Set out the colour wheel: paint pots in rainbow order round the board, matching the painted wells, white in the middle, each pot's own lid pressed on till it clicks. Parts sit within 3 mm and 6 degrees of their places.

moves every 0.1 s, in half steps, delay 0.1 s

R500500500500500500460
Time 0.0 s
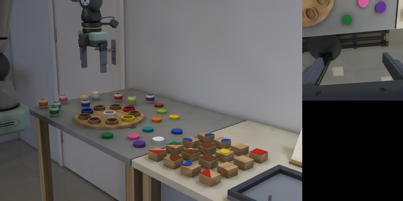C515 R450562581500600500565500424110e372473614

R494504509499500502460
R485508520499500502460
R473514541497500503486
R458524561497500503500
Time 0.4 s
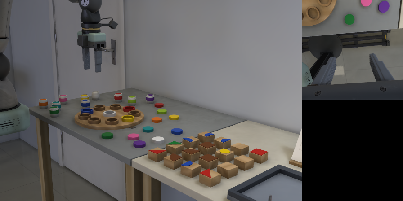C515 R447564586499600499565500424058e368472615

R448530574497500503500
R446530575497500503500
R448532576498500506500
R448534576498500506500
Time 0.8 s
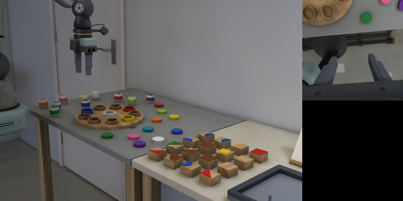C515 R435571602496600496565500424058e358470615

R448536576
R448538576498500504500
R448540576496500505500
R448544576
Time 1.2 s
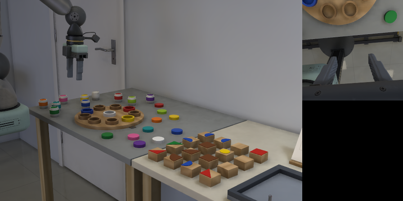C515 R425578617494600494565500424058e354470616

R447546578498500504500
R448550576498500504500
R450554575498500504500
R448556574498500504500
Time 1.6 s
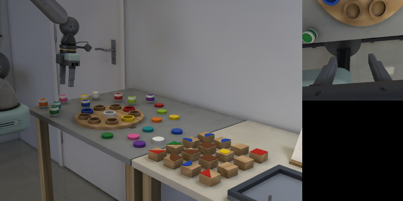C515 R412591636491599491565499424058e356470619

R451560573498500504500
R452562571498500504500
R453564567498500504500
R455566564498500504500
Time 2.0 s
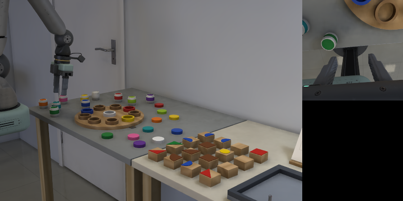C515 R401605652488599489565499424058e366472628

R464554552498500504500
R475538535498500504500
R488522519498500504500
R496508509
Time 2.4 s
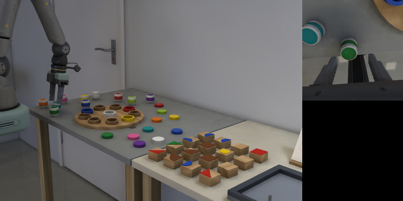C515 R395613660486598487565500424058e374475637

R499500502
hold
hold
R496502498
R490508498
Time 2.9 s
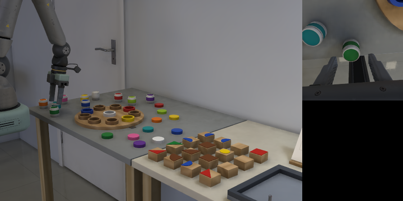C515 R395614661485598487565500424058e375476638

R490522498
R496536500
R500540500
R500536500
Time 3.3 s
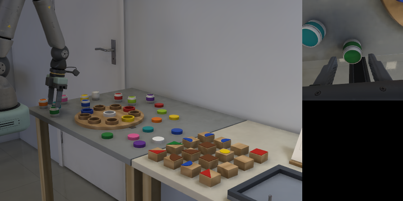C515 R393620660485598487565500424058e381479643

R500524500
hold
hold
R500498500501500498474
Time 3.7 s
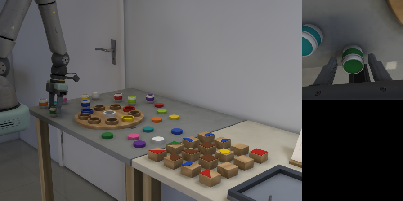C515 R393624660485598487565500424058e383481646

hold
hold
hold
R500496500
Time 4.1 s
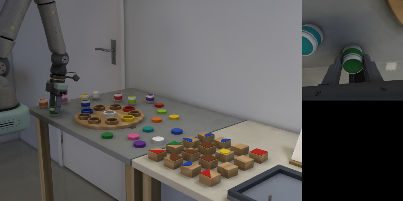C515 R393624660486598487565500424039e383480645

R500478500
R501456498500500500490
R504432495
R515422491
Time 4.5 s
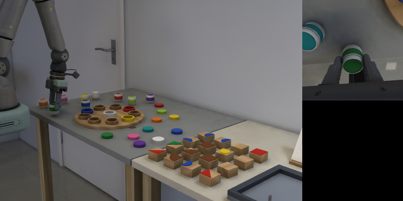C515 R394617660486598488565500424039e375476638

R536436476
R559458461499500502500
R577480449
R585494446
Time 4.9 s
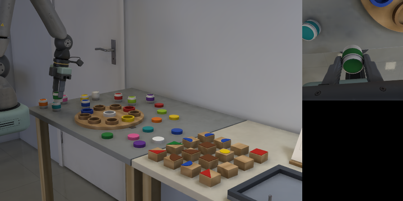C515 R403604654485598488565500424039e371473630

R585500444
R586502442
R586502442
R585502444
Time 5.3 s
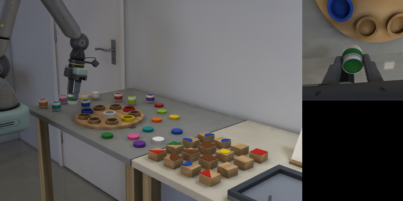C515 R422604641485598488565500424039e380476629

R580506446
R572514451
R552518467
R532518480
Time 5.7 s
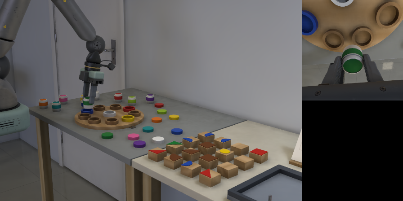C515 R439606630485598488565500424039e391480628

R515510491
hold
hold
hold
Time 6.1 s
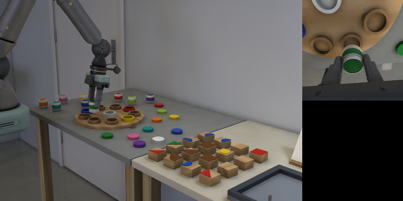C515 R442608628486598487565500424039e393481628

R499524502
R499546502
R502546501
R500534500
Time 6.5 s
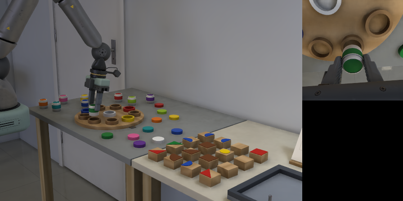C515 R442615628485598487565500424039e399484630

R500526500
R500520500
R498510499
hold
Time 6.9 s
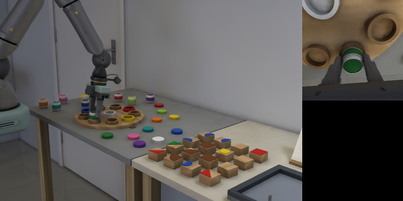C515 R442620628485598487565500424039e402486631

hold
R500502500500500500519
hold
hold
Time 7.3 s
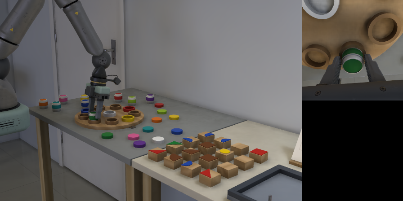C515 R442620628486598487565500424058e402486631

hold
R500490500
R502472501
R495458507503500499500
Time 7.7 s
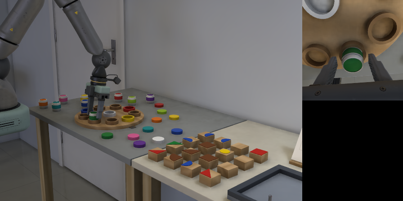C515 R442617628486598487565500424058e400485630

R485450516503500497500
R469460533504500495500
R450480555504500495500
R435496569503500497500
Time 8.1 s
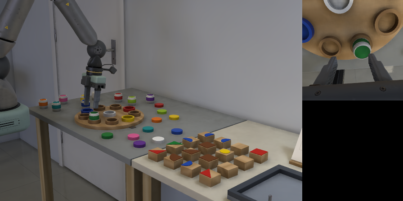C515 R435609636489599490565500424058e389479630

R429500573503500497500
R429500575504500495500
R429500575504500495500
R429500575504500495500
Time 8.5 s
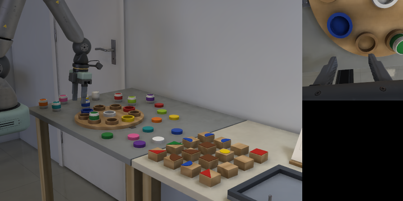C515 R419609652492599493565499424058e379476633

R429500573506500496500
R431500574506500496500
R431500575503500497500
R431504574503500497500
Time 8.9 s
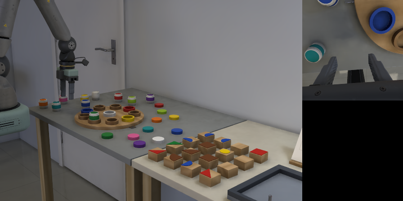C515 R404609669496600496566499424058e372475637

R434512566506500496500
R447520556506500496500
R465524538504500495500
R483518521503500497500
